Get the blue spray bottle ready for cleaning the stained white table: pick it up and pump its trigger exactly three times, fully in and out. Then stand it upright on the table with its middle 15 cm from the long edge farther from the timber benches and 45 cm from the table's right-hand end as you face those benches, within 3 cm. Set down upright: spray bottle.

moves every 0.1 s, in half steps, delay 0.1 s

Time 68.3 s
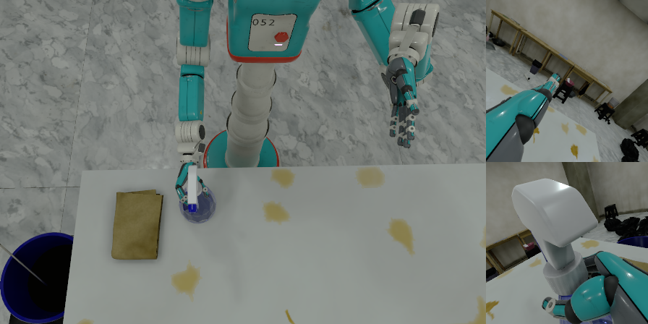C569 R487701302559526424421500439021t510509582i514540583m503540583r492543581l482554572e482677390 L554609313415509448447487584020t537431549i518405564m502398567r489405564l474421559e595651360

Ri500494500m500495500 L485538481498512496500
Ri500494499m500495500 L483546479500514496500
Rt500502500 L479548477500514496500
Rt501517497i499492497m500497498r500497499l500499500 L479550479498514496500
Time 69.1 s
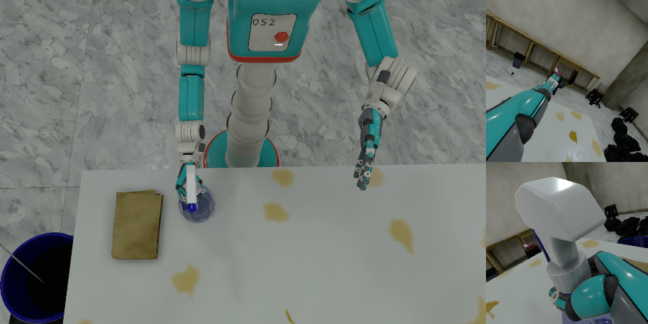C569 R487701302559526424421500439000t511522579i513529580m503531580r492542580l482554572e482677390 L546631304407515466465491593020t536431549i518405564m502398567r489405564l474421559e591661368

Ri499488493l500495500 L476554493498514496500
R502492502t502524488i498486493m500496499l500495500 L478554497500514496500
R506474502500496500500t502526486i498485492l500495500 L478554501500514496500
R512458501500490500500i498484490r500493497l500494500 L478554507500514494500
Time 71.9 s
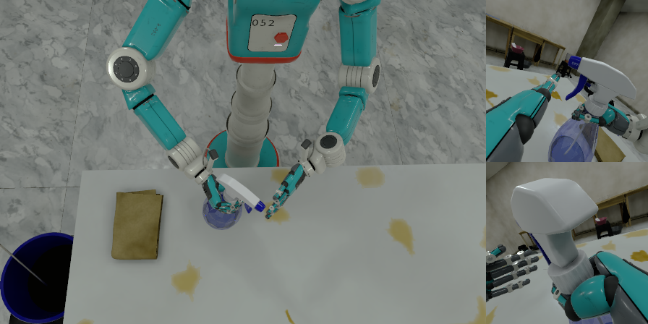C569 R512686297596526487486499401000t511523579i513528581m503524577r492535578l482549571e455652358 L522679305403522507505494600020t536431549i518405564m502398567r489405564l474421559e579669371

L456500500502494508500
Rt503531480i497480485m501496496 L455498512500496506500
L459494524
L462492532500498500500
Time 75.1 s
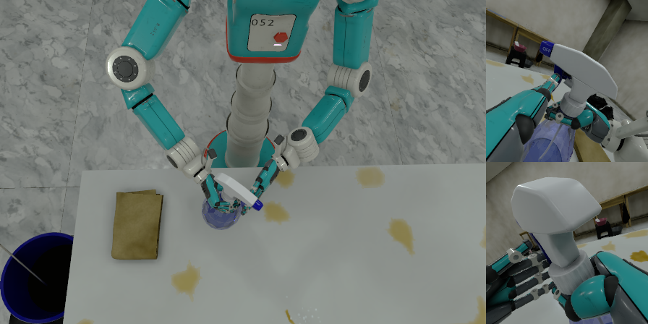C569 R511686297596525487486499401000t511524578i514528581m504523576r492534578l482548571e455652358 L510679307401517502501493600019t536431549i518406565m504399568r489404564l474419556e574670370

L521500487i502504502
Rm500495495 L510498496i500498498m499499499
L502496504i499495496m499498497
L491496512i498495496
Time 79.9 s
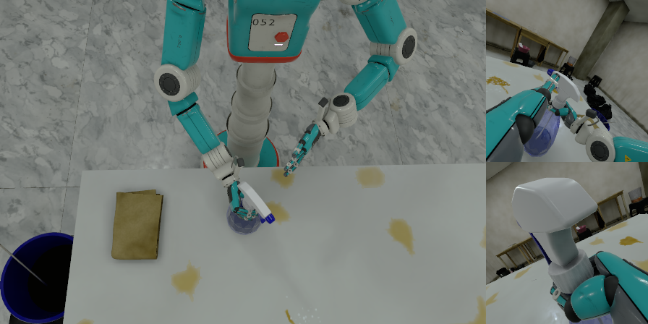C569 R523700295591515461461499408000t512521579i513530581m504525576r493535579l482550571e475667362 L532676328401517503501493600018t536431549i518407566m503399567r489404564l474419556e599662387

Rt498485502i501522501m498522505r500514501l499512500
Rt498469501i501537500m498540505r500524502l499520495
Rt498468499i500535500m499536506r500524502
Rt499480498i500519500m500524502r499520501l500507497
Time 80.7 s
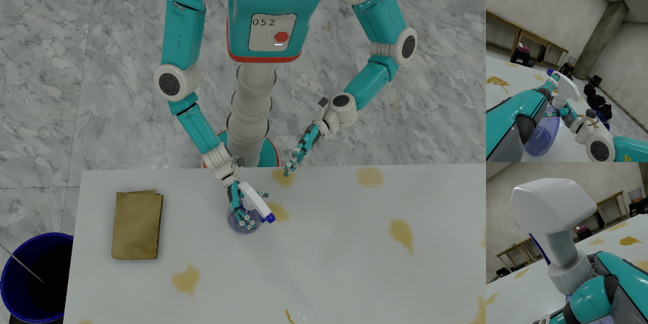C569 R523700295591515461461499408064t510490580i514567583m503569583r492570580l481569567e475667362 L532676328401517503501493600018t536431549i518407566m503399567r489404564l474419556e599662387

R465496518m500501500
R445494525502500504500
R432488531506500508500
R435480529509502518500
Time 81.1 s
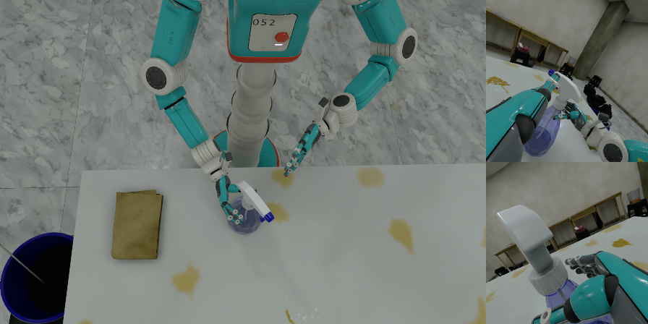C569 R512699300590519461461499408064t510493581i514567583m503570583r492570580l481569567e464666368 L532676328401517503501493600018t536431549i518407566m503399567r489404564l474419556e599662387

R453472524511500525500t500499500
R473468521507494520500
R473476517507496518500e535536566
R467484512509502520500
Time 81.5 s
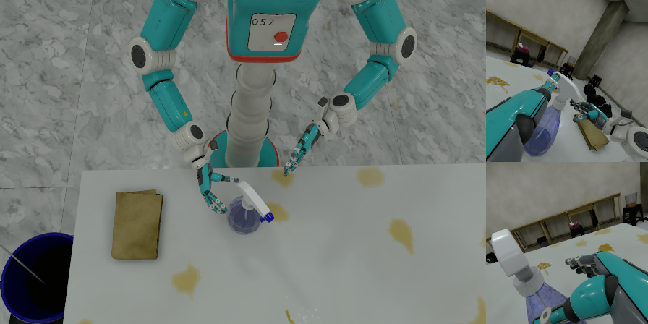C569 R504694304587534465463499407064t510492581i514567583m503570583r492570580l481569567e463671382 L532676328401517503501493600018t536431549i518407566m503399567r489404564l474419556e599662387

R463488512509506520500
R473486511507502516500
R484492507
hold
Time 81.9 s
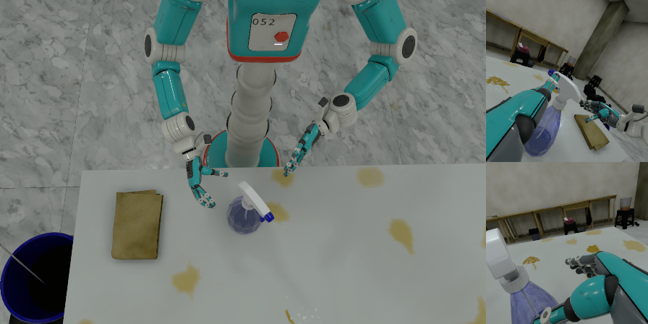C569 R498693306582547466461500408064t510492581i514567583m503570583r492570580l481569567e465672387 L532676328401517503501493600018t536431549i518407566m503399567r489404564l474419556e599662387

hold
hold
hold
hold
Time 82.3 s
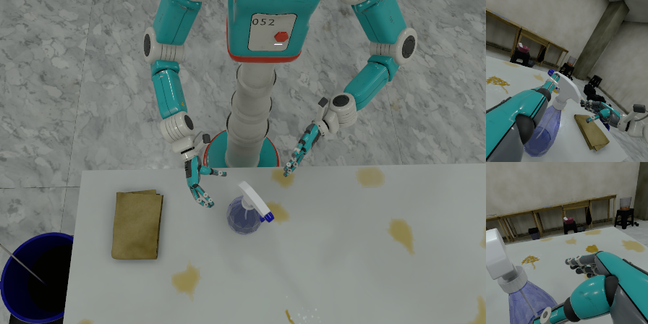C569 R498693306582546466461500408064t510492581i514567583m503570583r492570580l481569567e465672387 L532676328401517503501493600018t536431549i518407566m503399567r489404564l474419556e599662387

hold
hold
hold
hold
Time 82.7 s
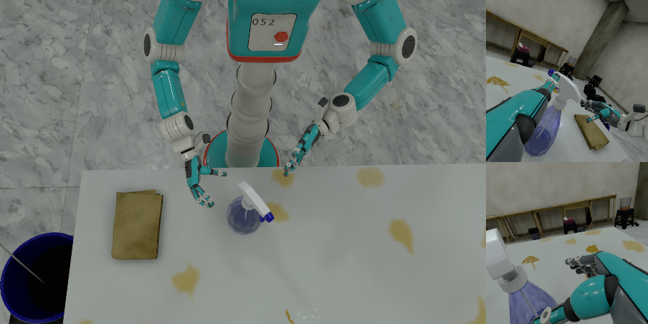C569 R498693306582546466461500408064t510492581i514567583m503570583r492570580l481569567e465672387 L532676328401517503501493600018t536431549i518407566m503399567r489404564l474419556e599662387

done
